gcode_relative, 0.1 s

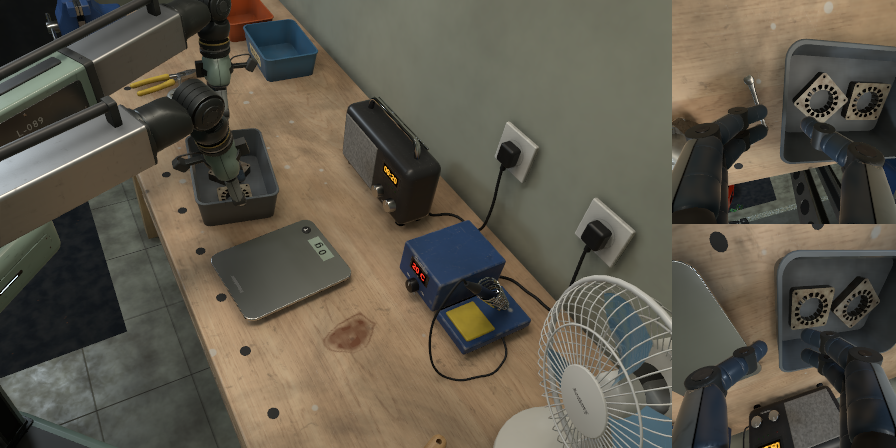R 362 523 101, 6 33 -94, -59 77 23, 34, tips 0 -26 146, 12 25 147, -12 25 147. L 237 712 99, 7 -10 -99, 56 -82 12, 34, tips 0 26 145, 12 -25 147, -12 -25 147. Camera 732 -189 830, -17 68 -71, 95 31 7

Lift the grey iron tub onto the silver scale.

T1 G91 G1 X-0.4 Y0.9 Z-7.0 A0.0 B0.0 C0.0 S25.2
T1 M100 (thumb) 0.0 5.7 0.5
T1 M100 (index) 0.0 -5.7 -0.1
T1 M100 (middle) 0.0 -5.7 -0.1
T2 G91 G1 X0.5 Y-1.1 Z-7.3 A0.0 B0.0 C0.0 S26.6
T2 M100 (thumb) 0.0 -4.9 -0.1
T2 M100 (index) 0.0 5.4 -0.1
T2 M100 (middle) 0.0 5.4 -0.1
